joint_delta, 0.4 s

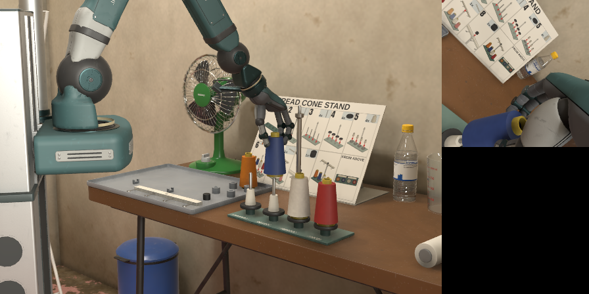R joints -15 16 132 -6 -17, 507 128 954, 9 -16 -98, 88 48 0, 35, tips 15 21 124, 24 71 125, 6 71 125. Torso joints 643. Base. Camera 114 -1384 1233, 17 97 -19, 99 -17 0

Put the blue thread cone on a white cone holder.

R499592502406501485t501513497i499495499m500493498 B500500500
